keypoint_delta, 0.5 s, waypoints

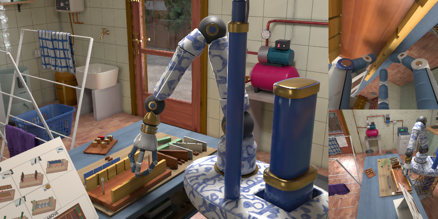R -108 688 1295, -25 95 -19, 76 8 -64, 32, tips 0 -24 147, 21 12 147, -20 12 146. Base. Camera 785, -1 33 94, 100 2 0

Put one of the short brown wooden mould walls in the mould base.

R506462540513506517508500498t500500500i500500500m500500500
